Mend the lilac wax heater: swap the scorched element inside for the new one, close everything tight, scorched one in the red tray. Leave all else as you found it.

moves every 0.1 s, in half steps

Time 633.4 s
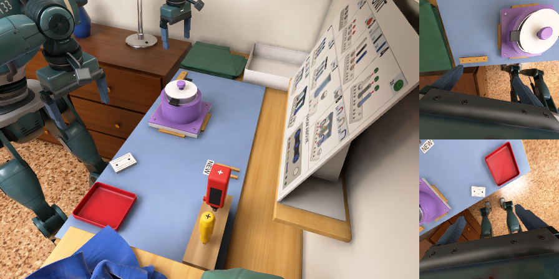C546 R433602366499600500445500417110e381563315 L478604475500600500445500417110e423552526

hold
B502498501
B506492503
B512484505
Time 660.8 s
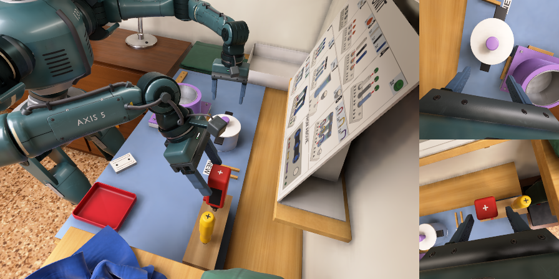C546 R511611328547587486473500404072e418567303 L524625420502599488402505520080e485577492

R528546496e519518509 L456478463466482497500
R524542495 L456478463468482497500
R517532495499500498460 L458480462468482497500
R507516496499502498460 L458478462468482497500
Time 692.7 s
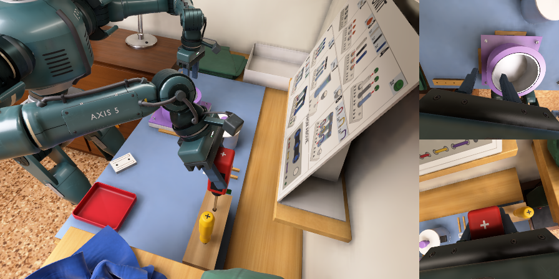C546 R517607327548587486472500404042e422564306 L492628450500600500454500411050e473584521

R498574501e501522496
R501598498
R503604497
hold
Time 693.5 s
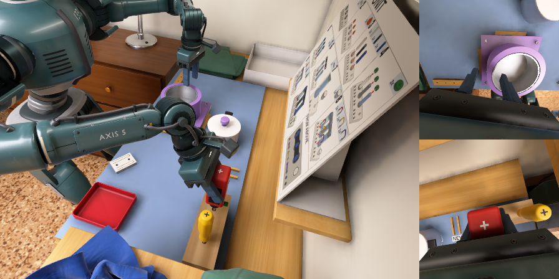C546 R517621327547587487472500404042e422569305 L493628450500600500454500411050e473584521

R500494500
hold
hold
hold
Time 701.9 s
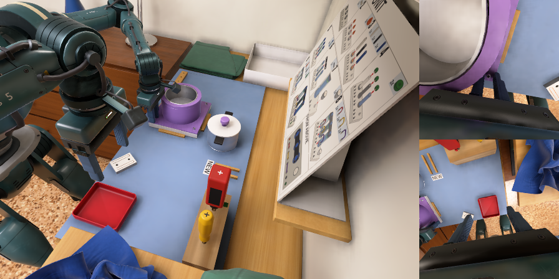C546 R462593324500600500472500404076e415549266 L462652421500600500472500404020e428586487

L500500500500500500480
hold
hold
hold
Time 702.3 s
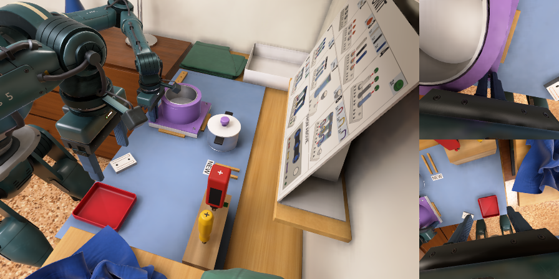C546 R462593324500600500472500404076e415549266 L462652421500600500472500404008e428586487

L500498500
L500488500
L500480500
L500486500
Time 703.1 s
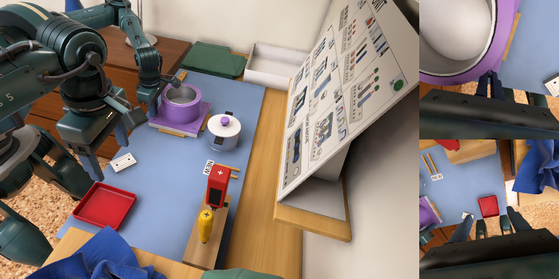C546 R462593324500600500472500404076e415549266 L462648423500600500472500404008e426585488

L490476574
L492486592
L500494600
L508498600e432482516
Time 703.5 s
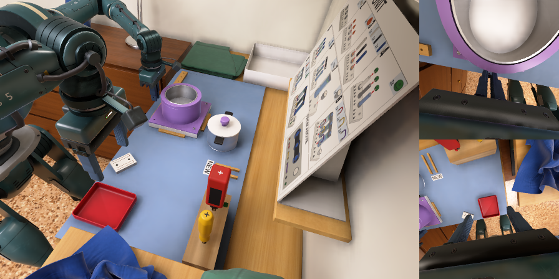C546 R462593324500600500472500404076e415549266 L461644444500600500472500404008e408578494

L518500597501500502500e452490508
L528502596e466494506
L532504595
L532504595
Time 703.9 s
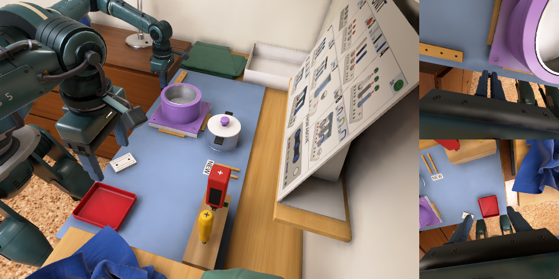C546 R462593324500600500472500404076e415549266 L467645465500600499472499404008e400577496

L532506595
L532504595
L531504593
L533504592
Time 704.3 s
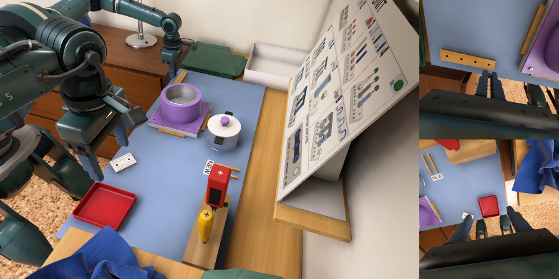C546 R462593324500600500472500404076e415549266 L474646485500600499472499404008e401576496

L534506594
L533506592
L530508587
L526510576
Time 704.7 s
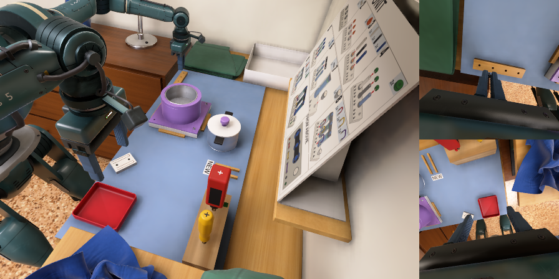C546 R462593324500600500472500404076e415549266 L481647505500600499472499404008e407578495

L516516547
L507520517
hold
L500504500
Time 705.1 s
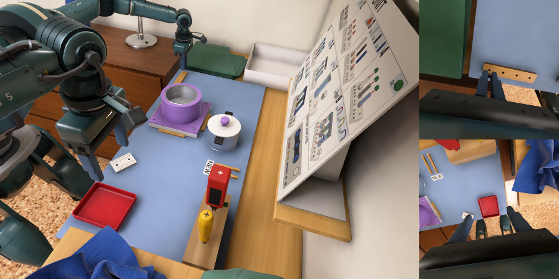C546 R462593324500600500472500404076e415549266 L482650509500600500472500404008e410580494

hold
hold
L501510498
L501520496
L499524498
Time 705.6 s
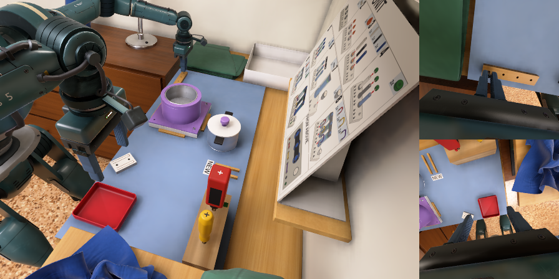C546 R462593324500600500472500404076e415549266 L482653509500600500472500404008e411580494

L500518500
L500510500
hold
hold
hold
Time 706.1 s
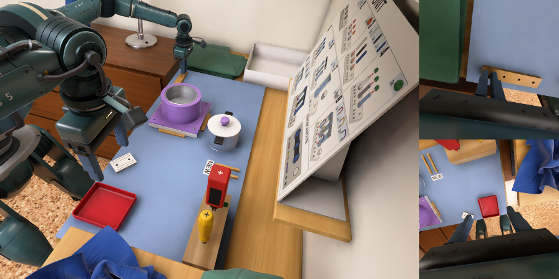C546 R462593324500600500472500404076e415549266 L482655509500600500472500404008e411580494

L500504500
L500508500500498500512
hold
hold
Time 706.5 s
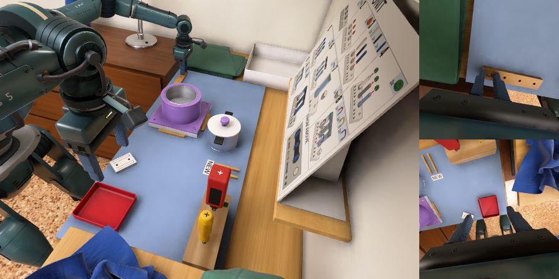C546 R462593324500600500472500404076e415549266 L482656509500600500473500404020e412580494

hold
L500496500
L500474500500498500500
L500448500500494500500
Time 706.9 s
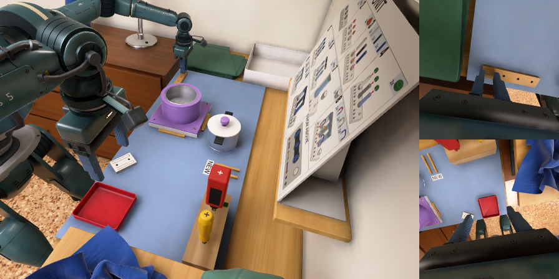C546 R462593324500600500472500404076e415549266 L482652509500600500474500404020e411580494

L500432500500482500500
L502424499500468500500
L501422498500462500500
L501424496500462500500
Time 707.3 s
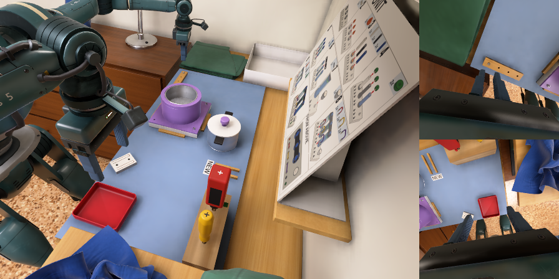C546 R462593324500600500472500404076e415549266 L482635508500600500496500400020e409578494

L502434485500464500500
L505444467500466500500
L512462436501472502500
L517478409501480502500
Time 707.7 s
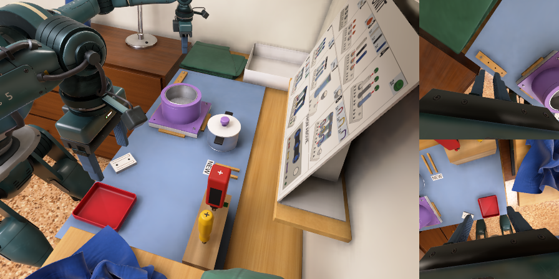C546 R462593324500600500472500404076e415549266 L484625498500600500519500402020e409578494

L519492394500486500500
L518498392499486498500
L516502391498486501500
L517502393498486501500
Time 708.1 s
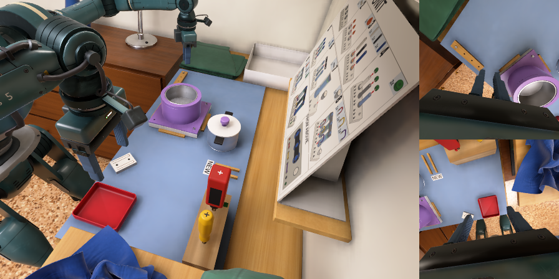C546 R462593324500600500472500404076e415549266 L487624478500600500528500404020e415580493

L518500392500486500500
L518500392500486500500e551510481
Re498496499 L518500391498486501500e555506475
L518502392498486501500e561504472
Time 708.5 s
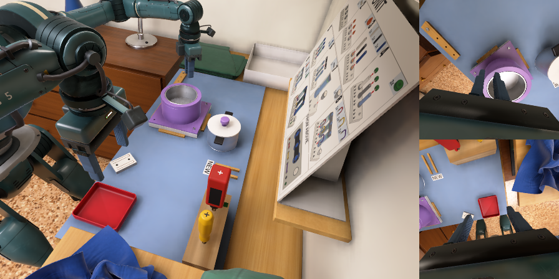C546 R462593324500600500472500404076e415549266 L491624451500600500539500408020e426582488

L518500392500486500500
L516500391500486500500
L517500393499486498500
L517502395499486498500
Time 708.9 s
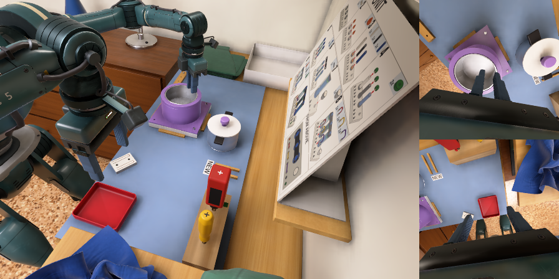C546 R462593324500600500472500404076e415549266 L495624431500600501548500412020e440583479

L517512401498482501500
L515524414498478501500
L508534441500472500500
L504540470500466500500
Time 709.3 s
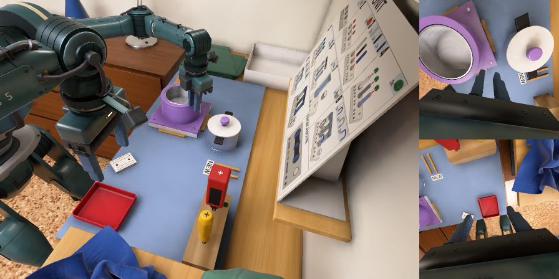C546 R462593324500600500472500404076e415549266 L498630412500600500564501423020e450586469

L501548489499462498500
L501554498499462498500
L500554500500466500500e498510501
L500550500500472500500
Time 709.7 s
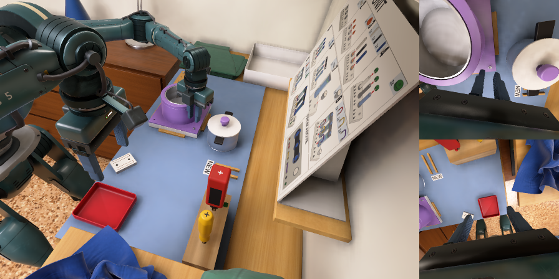C546 R462593324500600500472500404076e415549266 L498640411500600500581500441020e450590468

L500538500500484500500
L499528502500494500500
L500514500
hold
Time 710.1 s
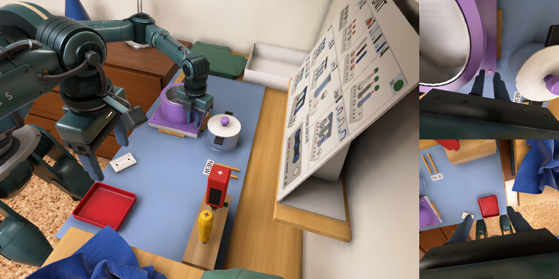C546 R462593324500600500472500404076e415549266 L498646411500600500585500448020e450591468

L500500500
hold
L500502500
L502512499
L504524499
L502526499
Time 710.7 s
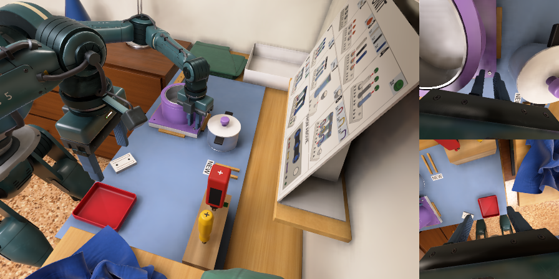C546 R462593324500600500472500404076e415549266 L498648411500600500585500447020e450592468

L500520500
L500510500
hold
hold
L500500500500500500480
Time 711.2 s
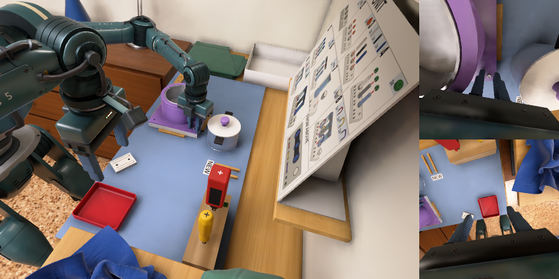C546 R462593324500600500472500404076e415549266 L498651411500600500585500447020e450593468

hold
hold
hold
hold
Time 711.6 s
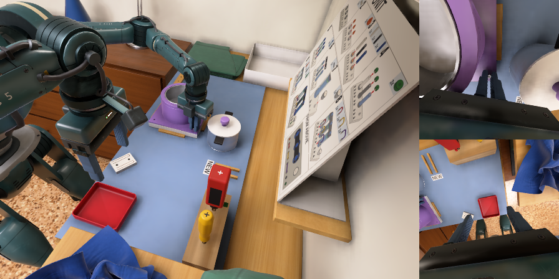C546 R462593324500600500472500404076e415549266 L498651411500600500585500447008e450593468

hold
L500498500
L500488500
L500480500
L501486502
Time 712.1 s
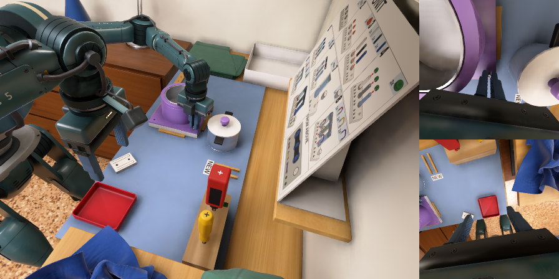C546 R462593324500600500472500404076e415549266 L498649411500600500585500447008e450593468

hold
L500500500
hold
L500494500
L500472500500508500500
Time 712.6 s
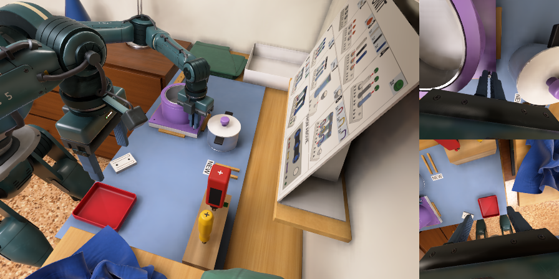C546 R462593324500600500472500404076e415549266 L498648411500600500585500447008e450592468

L502450499500518500500
L500438500500528500500
L500434500500534500500
L499438504500538500500
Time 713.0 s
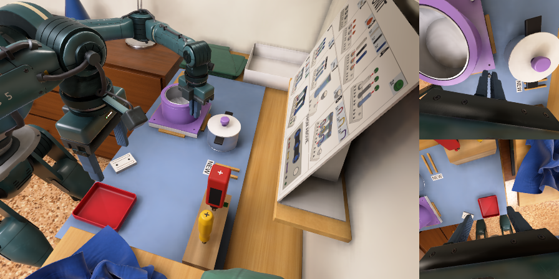C546 R462593324500600500472500404076e415549266 L498636411500600500574500432008e450589468

L497444511500538500500
L493452533500534500500
L489460555499528502500
L484476580499522502500
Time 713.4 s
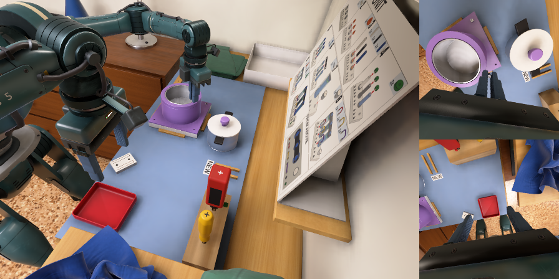C546 R462593324500600500472500404076e415549266 L497624420500600500552500415008e447585472

L481490597500518500500
L477498607500516500500
L477500607500514500500
L478500609502514499500
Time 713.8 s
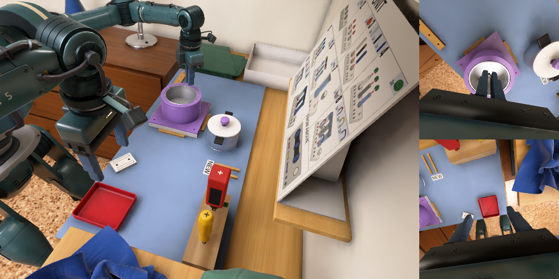C546 R462593324500600500472500404076e415549266 L492624443500600499542499409008e433583484

L478500609502516499500
L477500607501516502500
L478500604501514502500
L479500606500514500500
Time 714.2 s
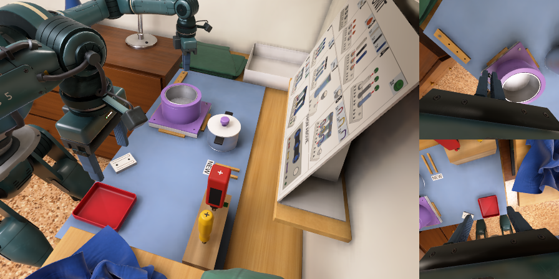C546 R462593324500600500472500404076e415549266 L487624466500600500531500405008e419581491

L477500607500516500500
L475500607502516499500
L477502605502516499500e462496511
L481514597500518500500e471500508
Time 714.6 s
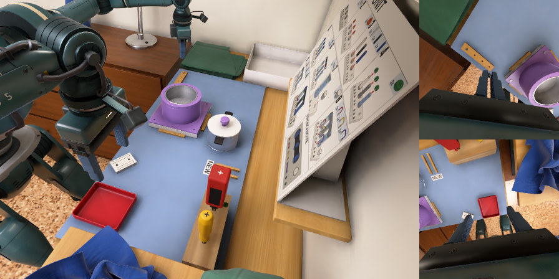C546 R462593324500600500472500404076e415549266 L482624489500600500519500402008e409578494

L483528584500522500500e479502506
L489540555502530499500
L494550529502536499500
L497558511501538502500
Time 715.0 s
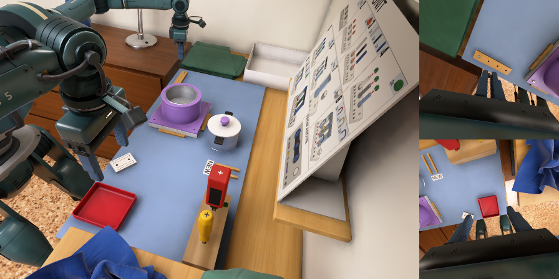C546 R462593324500600500472500404076e415549266 L480632500500600500500500400008e405578495

L499564502500536500500
L500564500500534500500
L500558500500530500500
L500546500500518500500
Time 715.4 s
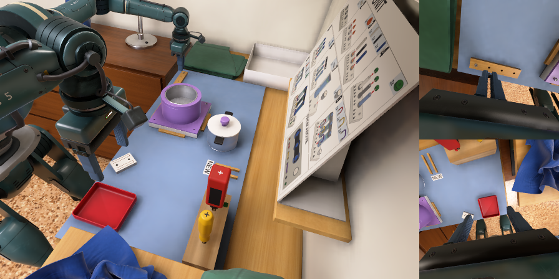C546 R462593324500600500472500404076e415549266 L480647500500600500473500404008e406579495

L500530500
L500514500
hold
hold
hold
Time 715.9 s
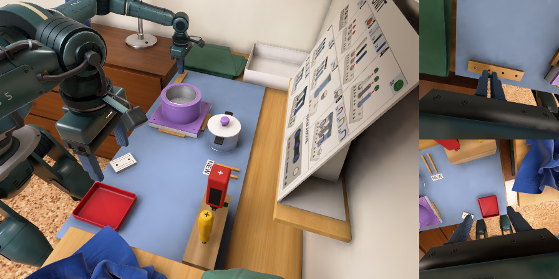C546 R462593324500600500472500404076e415549266 L480650500500600500472500404008e407579495

L499510498
L499520498
L499522498
L500518500
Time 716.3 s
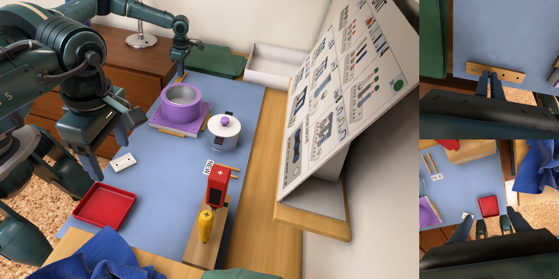C546 R462593324500600500472500404076e415549266 L480653500500600500472500404008e408579495

hold
hold
hold
L501500502
L501496502
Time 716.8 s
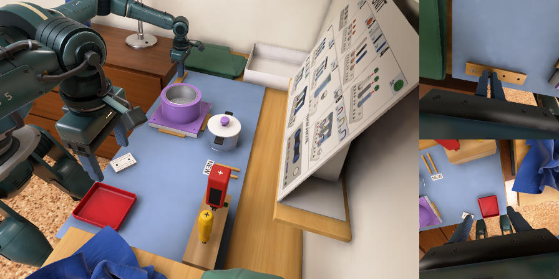C546 R462593324500600500472500404076e415549266 L480654500500600500472500404008e408579494

L502500499
L500508500
L500508500
L500504500
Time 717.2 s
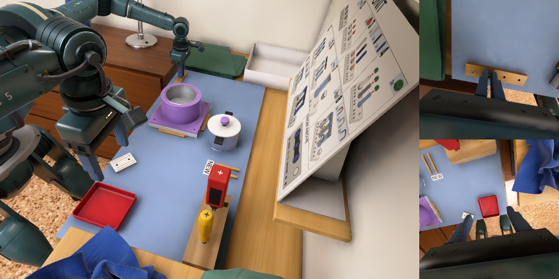C546 R462593324500600500472500404076e415549266 L480655500500600500472500404008e408579494

hold
hold
L500504500
L500508500500500500512
L500508500
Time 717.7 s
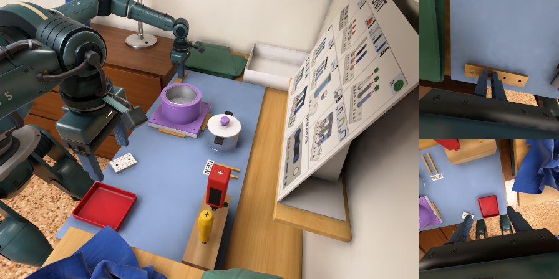C546 R462593324500600500472500404076e415549266 L480656500500600500472500404015e408579494

hold
hold
L501500496
L502482493500504500500
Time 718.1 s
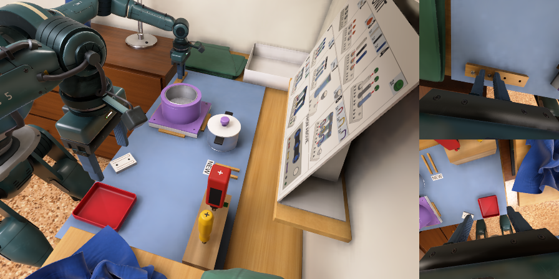C546 R462593324500600500472500404076e415549266 L480655500500600500472500404020e409579494

L507464488500508500500
L514466471500518500500
L524482453500530500500
L530492447500536500500
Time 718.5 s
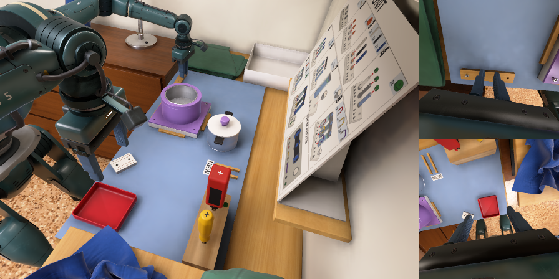C546 R462593324500600500472500404076e415549266 L483650494500600500459500409020e410580494

L530492447500536500500
L530492445498536501500
L529492443498536501500
L528492446500536500500
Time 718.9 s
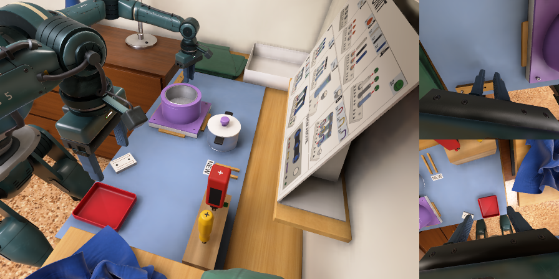C546 R462593324500600500472500404076e415549266 L489648482500600500436500423020e416581492

L530492445500536500500
L528492446500536500500
L530492445500536500500
L530492445500536500500
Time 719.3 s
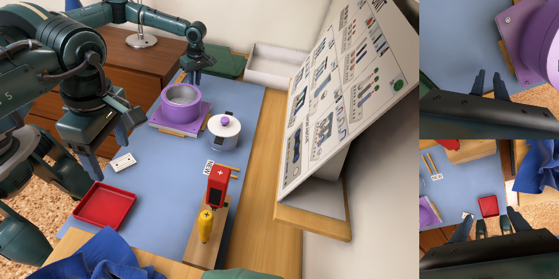C546 R462593324500600500472500404076e415549266 L497646469500600500416500446020e424584489

L529492443500536500500
L528492446500536500500
L528492446500536500500e539500478
L530492445498536501500
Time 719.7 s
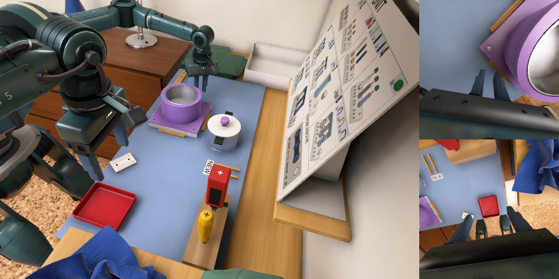C546 R462593324500600500472500404076e415549266 L503644457500600500404500472020e432585484

L530492445498536501500
L527496448500534500500
L524500455500530500500
L514510471500520500500
